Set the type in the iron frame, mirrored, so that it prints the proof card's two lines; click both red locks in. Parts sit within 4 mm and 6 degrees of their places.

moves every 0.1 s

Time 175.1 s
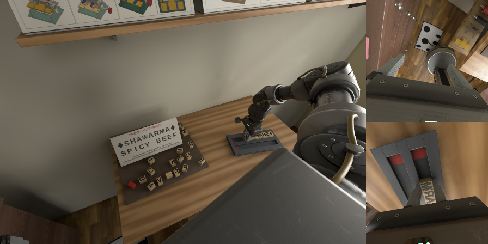C547 R588681387500600500484500599029e605565349 L377639254500600500582500558110e356521222 E465547

hold
R502501500
R502501500500500500510
R502500500500500500509
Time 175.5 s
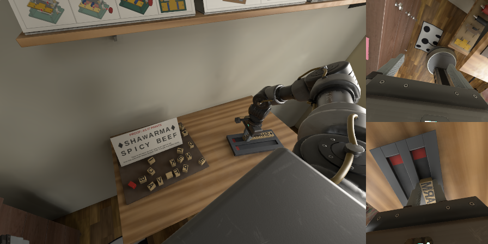C547 R589681387500600500484500599029e605565349 L378639254500600500582500558110e356521222 E465547

hold
hold
R500498500
R499493499
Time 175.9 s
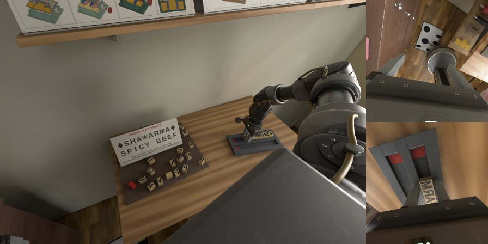C548 R589681387500600500484500599038e605565349 L377639254500600500582500558110e356521221 E465547

R498487499
R492481496500502500500
R484478491500504500500
R468482483500507500500
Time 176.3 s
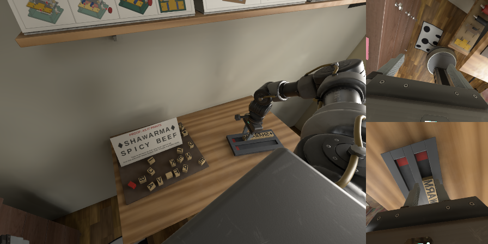C548 R586674385500600500487500599038e608562346 L377639254500600500582500558110e356521221 E465547

R454489476500509500500e495495505
R444495471499511500500
R441498469499513500500
R440500468499513500500
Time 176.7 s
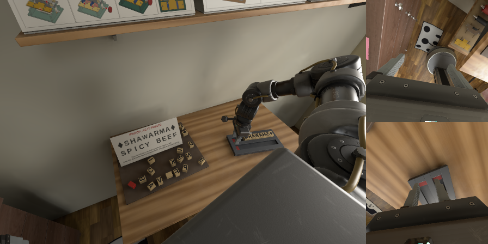C547 R565671375500600500502500600038e604561350 L377639254500600500582500558110e356521221 E465547

R440500467500513500500
R441500467500513500500
R441500467500513500500e456509522
R440500468499513500500e450509522
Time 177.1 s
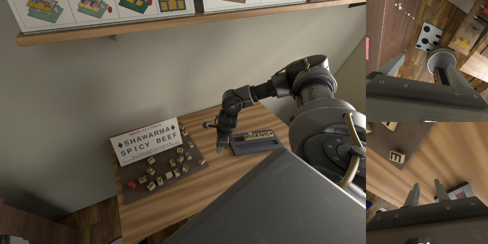C547 R541671361500600501520499598038e589564358 L377639254500600500582500558110e356521221 E465547

R439500468499513500500e443509521
R440500468500513500500e441510518
R441500468500513500500e436512513
R440500467500513500500e433510510
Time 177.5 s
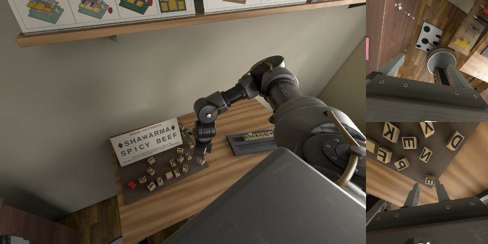C548 R516671348500600500537500593038e565569365 L378639254500600500582500558110e356521221 E465547

R441500468500513500500
R441500468500513500500
R441500468500513500500
R439499467500513501500
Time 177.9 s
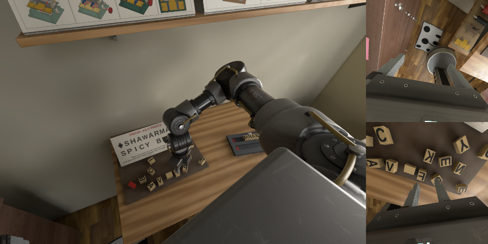C547 R492671335500600500554500584038e536574365 L378639254500600500582500558110e356521221 E465547

R441500468500513500500
R446501471500512500500e441506481
R453502474500511500500e450505480
R462505480500508501500e463506482
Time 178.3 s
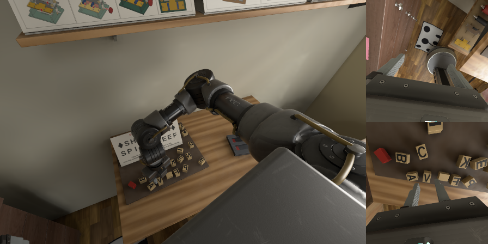C547 R470672323500600500567499574038e512577358 L378639254500600500582500558110e356521222 E465547

R473508485500506500500
R486510493
R495509497
R500506500500500501500
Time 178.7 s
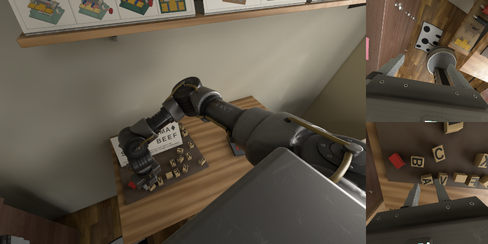C547 R462676319501600500571499570038e504580353 L378639254500600500582500558110e356521222 E465547

hold
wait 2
R500500500
hold
hold
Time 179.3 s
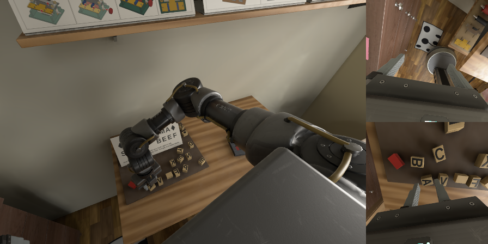C547 R462676319500600500571500570038e505581353 L378639254500600500582500558110e356521222 E465547

R501508500500499500500
R501514500500498500500
R501515500500498500500
R499511500
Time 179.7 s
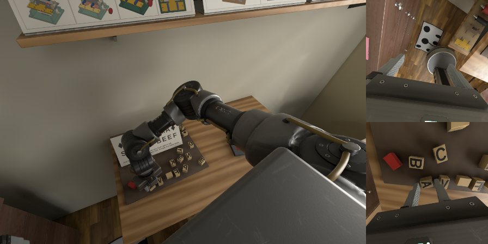C547 R462680319500600500570500572038e505584352 L378639254500600500582500558110e356521221 E465547

R500507500
R500504500500500500483
hold
R500501500
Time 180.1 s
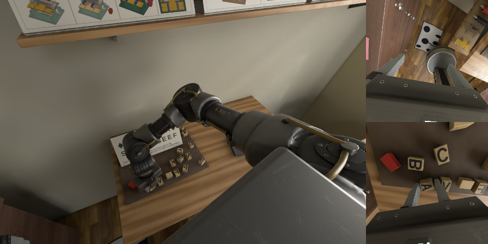C547 R462683319500600500570500572034e505585352 L378639254500600500582500558110e356521222 E465547

hold
hold
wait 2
R500495500500500500490
R501487500
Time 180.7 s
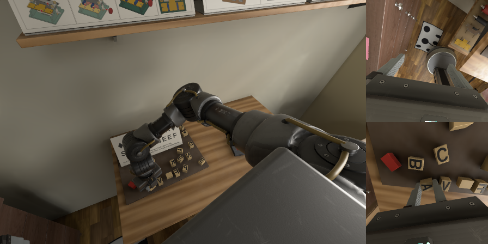C547 R462681319500600500570500572029e505585352 L378639254500600500582500558110e356521221 E465547

R503477501500499500500
R508472504500498500500
R522475512499495500500
R537482521499492501500
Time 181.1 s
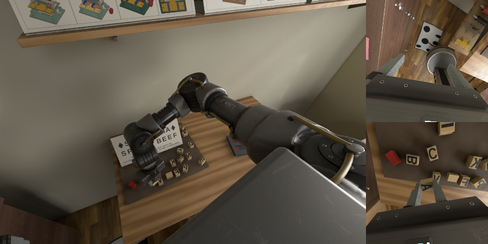C547 R466672322500600500567500574029e509578356 L378639254500600500582500558110e356521222 E465547

R550490528498489501500
R556496531498487501500
R559499532498487501500e569488518
R558500532498487501500
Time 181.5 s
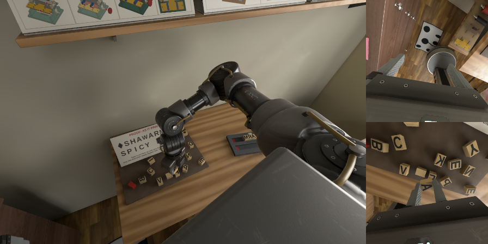C548 R488669333498600497554503584029e534573365 L377639254500600500582500558110e356521221 E465547

R557499532498487501500
R558500532498487501500
R559500532499487501500
R559500532499487500500
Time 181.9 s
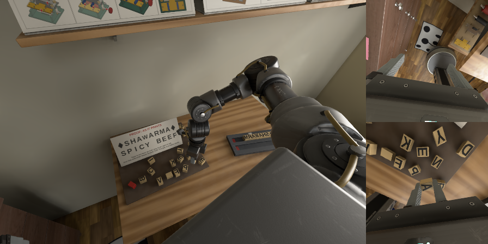C547 R515669348498600494535506593029e563569366 L377639254500600500582500558110e356521221 E465547

R559500532498487500500e558487488
R558500532498487500500e552486486
R558500532498486500500e548487484
R557500532499486500500e542490483
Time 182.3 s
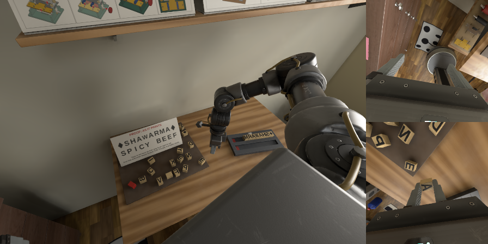C547 R538669361499600491517509598029e585564360 L378639254500600500582500558110e356521221 E465547

R558500533499487500500e536492483
R558500532498487500500e529493485
R559500532498487500500e523494487
R557500532499487500500
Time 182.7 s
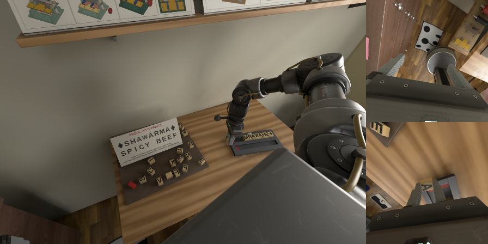C547 R562670374500599488499512599029e598561354 L377639254500600500582500558110e356521221 E465547

R552501529499488499500
R545503525499489499500
R535505520499491499500
R525507514499494500500
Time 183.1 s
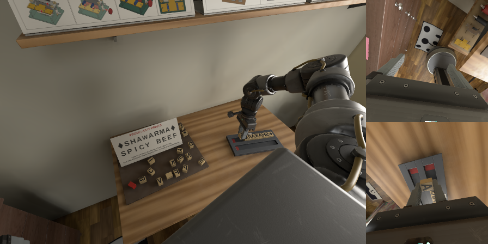C547 R578671383502599486486514598029e600562352 L377639254500600500582500558110e356521222 E465547

R513509507500497500500
R505509502
R501506500
hold
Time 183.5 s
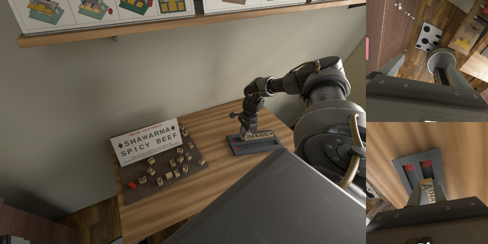C547 R582674385502599486484514598029e599563353 L377639254500600500582500558110e356521222 E465547

hold
R499500500
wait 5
R500500499
hold
hold
hold
R500507500
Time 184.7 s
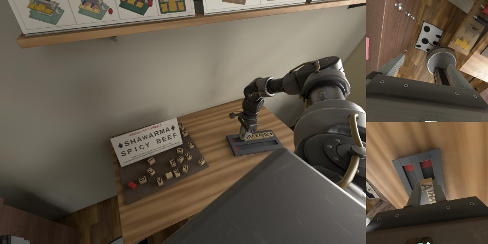C547 R582674385502599486484514598029e599563353 L377639254500600500582500558110e356521222 E465547

R500513500
R499514503
R500509506501500500500
R501507503507499501500
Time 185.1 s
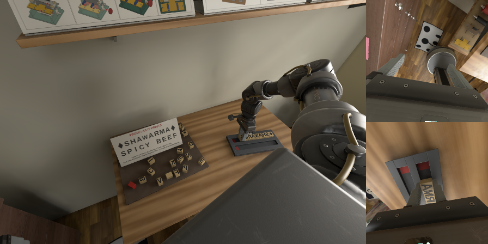C548 R582679386502599487483513598029e596566354 L378639254500600500582500558110e356521221 E465547

R503506499512500502500
R503504498511500502500
R503503499506500502500
hold
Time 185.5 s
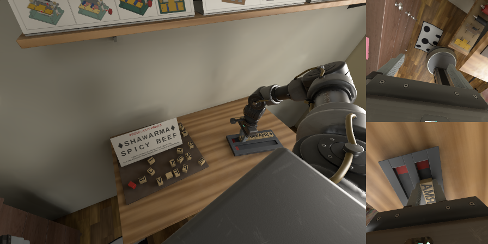C547 R582681386500600500483500599029e603566350 L377639254500600500582500558110e355521222 E465547

hold
hold
hold
R501499499500500500510
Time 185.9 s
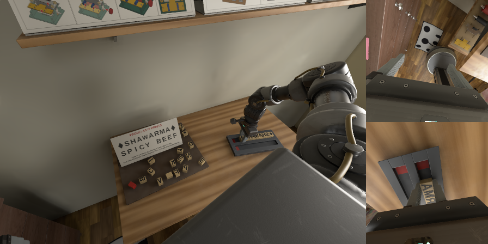C547 R583681386500600500483500599029e603566350 L378639254500600500582500558110e356521222 E465547

R501499500500500500509
hold
R500498499
R500494499
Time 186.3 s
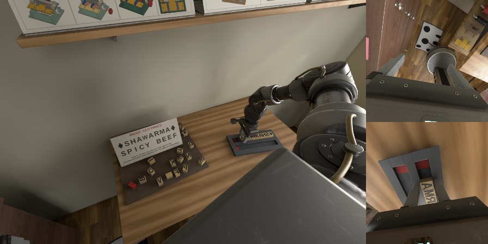C547 R583681386500600500483500599038e604565350 L377639254500600500582500558110e356521221 E465547

R499489500
R493482501500503500500
R484479503500507501500
R467482504500513504500
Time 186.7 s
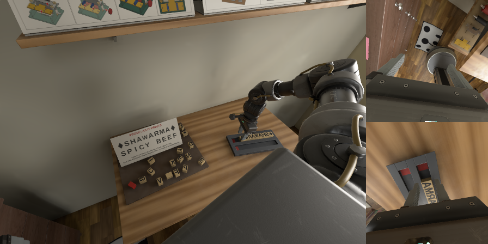C547 R578674387499600500489500599038e605563349 L377639254500600500582500558110e356521222 E465547

R451488507500519506500
R440495508500524507500e478500515
R436498509500526507500
R434499509501526508500
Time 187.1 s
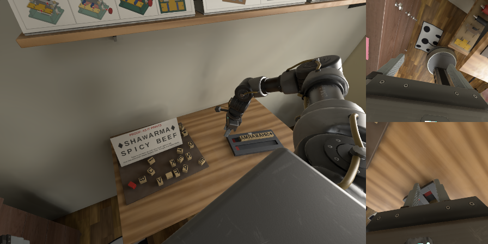C548 R555671390489599502522500597038e598563354 L378639254500600500582500558110e356521221 E465547

R435500508502527508500
R435500508503527507500
R435500508504526507500
R436500509504526507500
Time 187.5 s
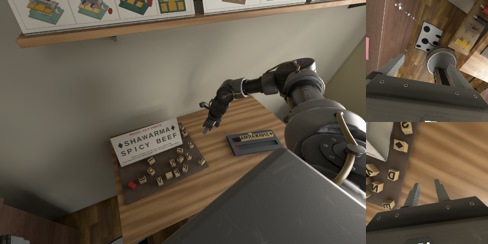C547 R528672393482598513557500582038e586567360 L377639254500600500582500558110e356521222 E465547

R437500508504526506500
R444500508505523505500
R451502506505520504500
R464505504504515503500
